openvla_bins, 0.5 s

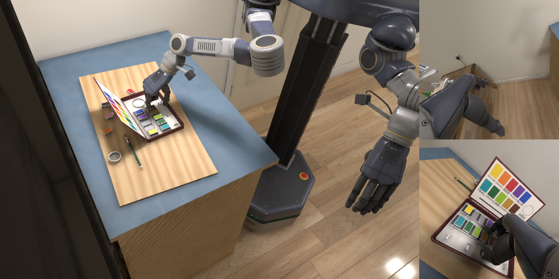R -185 -123 1164, -4 62 78, -86 38 -35, 22, tips 15 21 124, 15 73 126, 7 43 70, -10 40 61, -21 39 55. L 351 111 767, -8 64 77, 51 -63 58, 96, tips 15 12 123, 21 -106 124, 4 -106 125, -13 -107 122, -28 -104 102. Base. Camera 877, 8 -64 -76

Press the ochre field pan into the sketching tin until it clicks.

132 134 139 130 131 126 59 128 128 128 128 128 128 128 128 129 128 128 130 128 128 130 128 128 128 128 128 128 255 128 128 128 128 128 128 128 128 128 128 128 128 128 128 128 128 128 128
